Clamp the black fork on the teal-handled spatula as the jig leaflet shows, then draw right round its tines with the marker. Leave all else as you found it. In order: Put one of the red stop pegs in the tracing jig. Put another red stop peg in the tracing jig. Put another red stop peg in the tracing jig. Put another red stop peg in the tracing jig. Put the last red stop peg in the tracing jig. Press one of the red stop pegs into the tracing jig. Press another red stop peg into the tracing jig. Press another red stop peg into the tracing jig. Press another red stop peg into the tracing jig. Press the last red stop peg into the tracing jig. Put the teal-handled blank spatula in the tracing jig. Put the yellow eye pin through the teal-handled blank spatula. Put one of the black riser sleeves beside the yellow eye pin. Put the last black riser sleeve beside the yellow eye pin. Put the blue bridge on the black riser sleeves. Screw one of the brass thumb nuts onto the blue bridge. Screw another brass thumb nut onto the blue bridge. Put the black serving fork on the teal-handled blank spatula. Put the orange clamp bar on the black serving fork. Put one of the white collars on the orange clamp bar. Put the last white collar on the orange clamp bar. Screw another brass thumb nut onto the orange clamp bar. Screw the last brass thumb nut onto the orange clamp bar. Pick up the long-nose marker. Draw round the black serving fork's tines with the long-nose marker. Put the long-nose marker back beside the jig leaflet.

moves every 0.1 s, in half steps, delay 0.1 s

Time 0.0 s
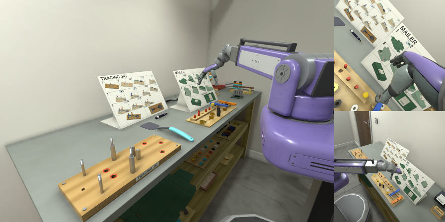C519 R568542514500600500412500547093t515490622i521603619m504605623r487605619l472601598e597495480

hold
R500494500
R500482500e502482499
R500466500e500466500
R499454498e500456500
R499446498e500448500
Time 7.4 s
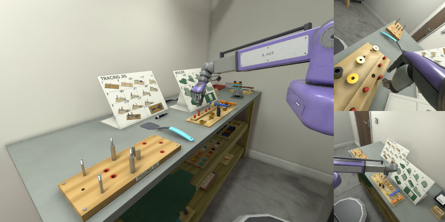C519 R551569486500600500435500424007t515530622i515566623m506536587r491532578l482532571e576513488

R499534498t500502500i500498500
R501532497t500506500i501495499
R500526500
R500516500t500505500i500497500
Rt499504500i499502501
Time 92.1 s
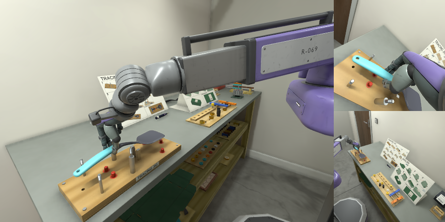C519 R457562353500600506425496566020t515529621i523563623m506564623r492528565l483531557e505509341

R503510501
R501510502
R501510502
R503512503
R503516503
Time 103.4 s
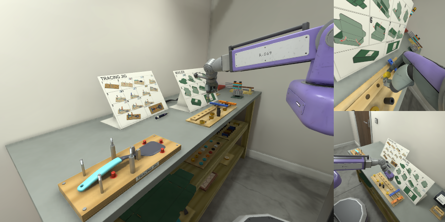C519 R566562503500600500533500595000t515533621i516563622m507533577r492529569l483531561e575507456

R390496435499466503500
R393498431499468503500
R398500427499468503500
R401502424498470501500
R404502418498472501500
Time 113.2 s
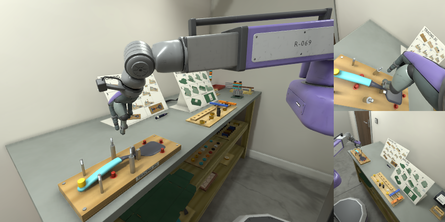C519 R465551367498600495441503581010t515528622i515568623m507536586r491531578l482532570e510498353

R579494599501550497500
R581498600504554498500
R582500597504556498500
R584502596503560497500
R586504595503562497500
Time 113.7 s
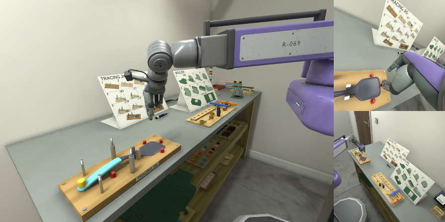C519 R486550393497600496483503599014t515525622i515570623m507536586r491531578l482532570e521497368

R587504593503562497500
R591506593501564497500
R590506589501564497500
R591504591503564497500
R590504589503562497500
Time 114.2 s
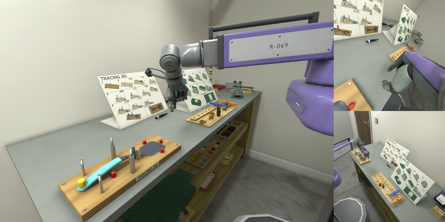C519 R509551417497600498540503592014t515525622i515570623m507536586r491531578l482532570e528497387

R592502588501560497500
R595498587500560496500
R595494585500556496500
R595490587501554497500
R595482585501550497500
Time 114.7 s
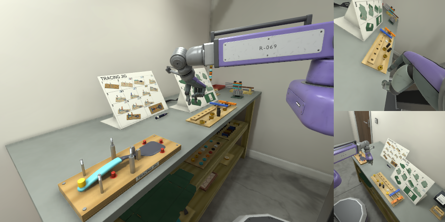C519 R534551440498600499582502558014t515525622i515570623m507536586r491531578l482532570e537498411

R594474583501546497500
R593466581501540497500
R592460580501534497500
R591458578501522497500
R586466576501512497500
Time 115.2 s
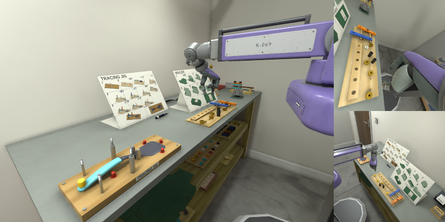C519 R559543461499600499598501522014t515525622i515570623m507536586r491531578l482532570e552492436

R575492565
R560526552
R543566538
R527594525
R515602513
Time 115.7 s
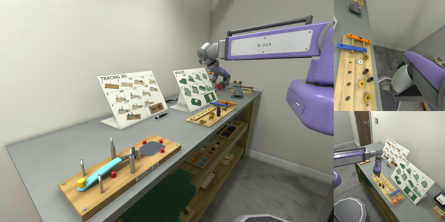C519 R577546476499600499599501517014t515525622i515570623m507536586r491531578l482532570e566494449

R507592506
R503568501
R500540500
R500518500
hold
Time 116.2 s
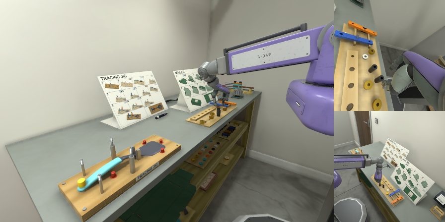C519 R579567478500600499599500517014t515525622i515570623m507536586r491531578l482532570e567511451

hold
hold
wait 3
R499500498
hold
hold
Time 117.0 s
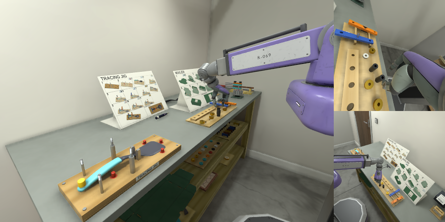C519 R579568478500600499599500517014t515525622i515570623m507536586r491531578l482532570e567512451

R500502500
R500510500502500499500
R499518498
R499526498
R500528500t500502500i500495499
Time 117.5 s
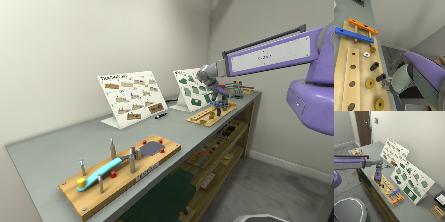C519 R579571478500600500599500517014t515525622i515570623m507536586r491531578l482532570e567514450

R502524499t500505500i500492499
R502520499i500494499
R500512500t500504500i500499500
Rt500504500i500500501
hold
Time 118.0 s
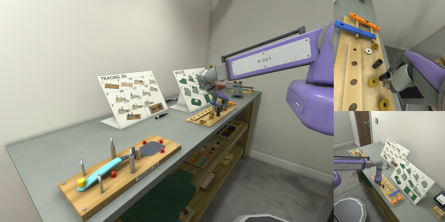C519 R579576478500600500599500517005t515530622i515564622m507536586r491531578l482532570e566519450

Rt500504500i500499500
Rt500504500i500496499
Rt500499500i500499500
Rt501503498i501495499m500499499r500500499l501500500
R502500499t501506498i501494499m500498496r500499496l501500497
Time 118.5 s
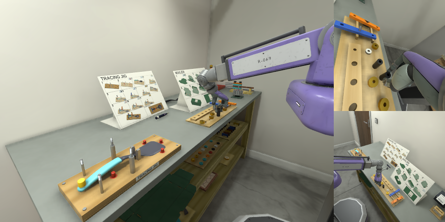C519 R579576478500600500599500517003t515532622i516564622m507536586r491531578l482532570e566519450

Rl502499496
Rm500498496r500499496
R500490500500498500500m500498496r500499496l501499496
R500474500m500499496r500499496
R493450494500496500500m500499496r500499496l501500497
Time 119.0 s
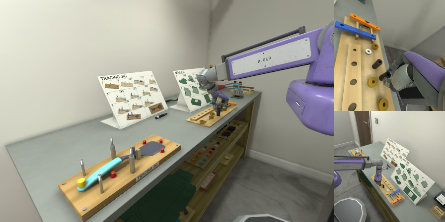C519 R579575478500600500598500518000t515533622i516563622m507533580r491530573l483531564e567518450

R482422488500490500500m500500497r500499496l501500498
R459410477500484500500
R434418459500480500500
R412438445500478500500m500500498r500500497
R401460434500476500500
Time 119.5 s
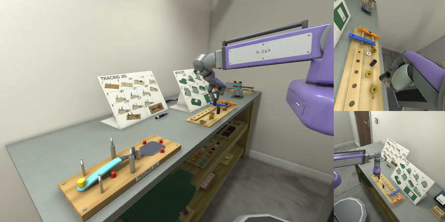C519 R568555471500600500595500530000t515533622i516563622m507533577r492529570l483531561e561503443

R398476427500474500500
R398488423498472501500
R399492420498472501500
R400494417499470503500
R403496414499470503500
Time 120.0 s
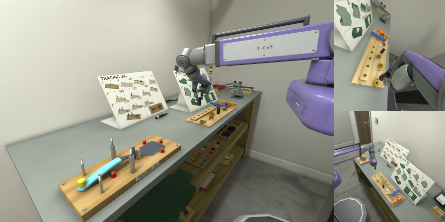C519 R541550451501600501585499552000t515533622i516563622m507533575r492529569l483531561e542498423

R407496412498468501500
R410496411498468501500
R411496408498468501500
R410496404498466501500
R412496405499466503500
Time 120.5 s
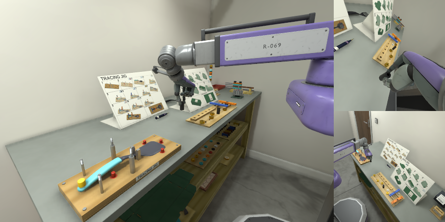C519 R516549428501600501567499575000t515533622i516563622m507533575r492529569l483531561e525497400

R414496405499468503500
R413496403498468501500
R414494405498468501500
R415494406498470501500
R414494405498470501500
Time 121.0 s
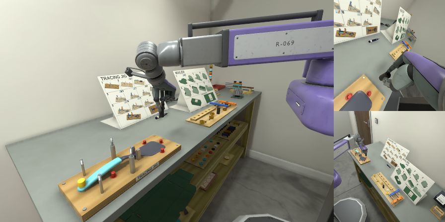C519 R492548402501600501542498591000t515533622i516563622m507533575r492529569l483531561e510496376

R414494405498472501500
R415494406499474503500
R413494407499474503500
R410496406498476501500
R409496409498478501500
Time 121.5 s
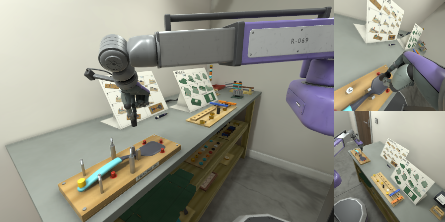C519 R469546377500600502519498598000t515533622i516563622m507533575r492529569l483531561e494495354

R408498410498480501500
R408504412498482501500
R414516420499486503500
R423532429499488503500
R444540448
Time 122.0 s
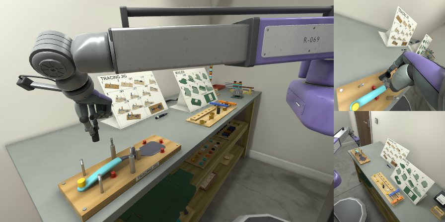C519 R444549354500600501503499600000t515533622i516563622m507533575r492529569l483531561e474496333

R473542475498496501500
R492532492
R500514500
hold
hold
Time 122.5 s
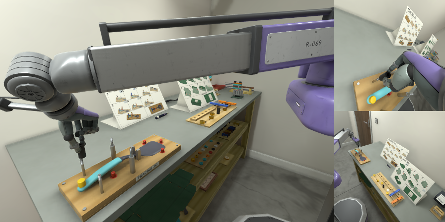C519 R438557349500600501501499600000t515533622i516563622m507533575r492529569l483531561e466504327

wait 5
R503498501
hold
R503496503
hold
hold
hold
R498502496501500502500
R495508493503500501500
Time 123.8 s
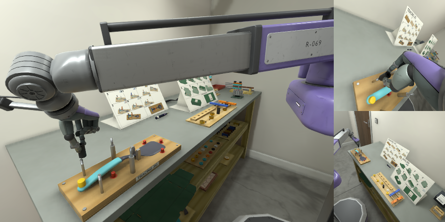C519 R439557349500600501501499600000t515533622i516563622m507533575r492529569l483531561e467504328

R496508495
R500506500
R503506501
R503506501
hold
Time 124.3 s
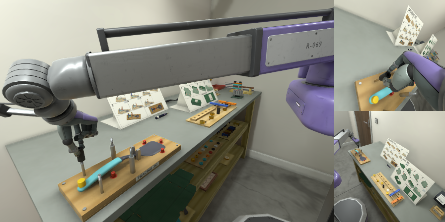C519 R438559348500600502501498600000t515533622i516563622m507533575r492529569l483531561e466506326

R503500501
hold
hold
hold
R503508501
R503520501
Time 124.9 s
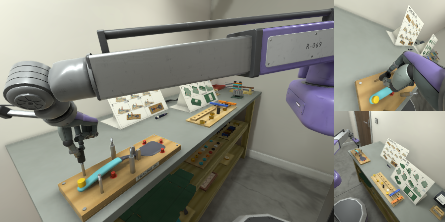C519 R438560348500600502501498600000t515533622i516563622m507533575r492529569l483531561e466507326

R500530500
R501534502
R503536501
R503534501
R503526501
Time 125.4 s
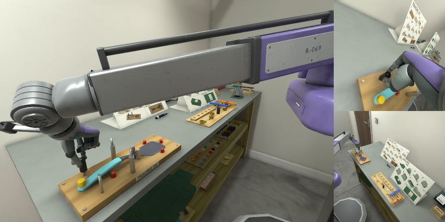C519 R438569348500600502501498600000t515533622i516563622m507533575r492529569l483531561e466514326

R503514501t500504499i501496499
R503506501t500501500i500499500r500500499
R502502499t500499500i500501500r500500501l500500501
Rr499500500l499500500
R501498502t500499500i500501500r500500499l500500499
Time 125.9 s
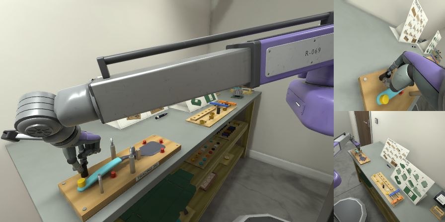C519 R438573348500600502501498600002t515532622i516564623m507533575r492529570l483530561e466518326

Rt500499500r500500499l501500500
Rt500497500i499503500l501500500
R503498501t500497500
Rt500497500m500500504r500501503l500500504
R503496501t500498500m500502507l500501506
R503484501i500501500m500502507r500501503l500501504
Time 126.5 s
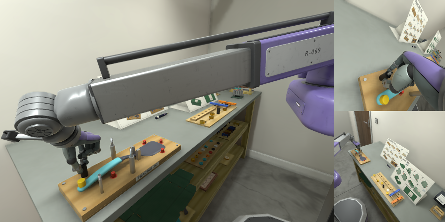C519 R438573348500600502501498600006t515529622i515567623m507533576r492529570l483530561e466518326

R503466501t500499500m499502507r499501503l500501502
R510444509r499501503l500501502
R521430519m500501504r500501503l500501502
R544434544m500501502r500501503l500501502
R563442568l500501504
